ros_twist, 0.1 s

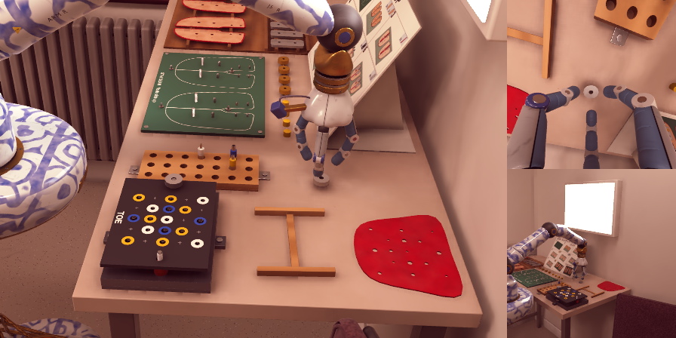R 651 62 52, 0 0 -100, 21 98 0, 42, tips 0 -29 147, 25 14 147, -25 14 147. Base. Camera 513 -882 702, 1 81 -58, 100 1 4

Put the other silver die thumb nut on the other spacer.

twist: {linear: {x: 0.006, y: 0.000, z: -0.047}, angular: {x: 0.00, y: 0.00, z: 0.00}}
gripper: {position: 0.042}
thumb: {thumb_x: 0.000, thumb_y: 0.000, thumb_z: 0.000}
index: {index_x: 0.000, index_y: 0.000, index_z: 0.000}
middle: {middle_x: 0.000, middle_y: 0.000, middle_z: 0.000}
cmd_vel: {linear: {x: 0.000, y: 0.000}, angular: {z: 0.00}}
